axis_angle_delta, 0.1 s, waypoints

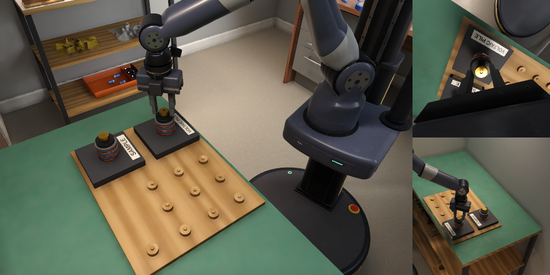R 428 -342 110, -1 1 -100, -52 86 1, 38. Base. Camera 885 209 656, -56 -48 -68, -66 75 1

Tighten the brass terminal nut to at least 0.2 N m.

position: 0.1 -0.1 0.0; rotation: 0.01 -0.02 1.00 27.3
base: 0.0 0.0 0.0
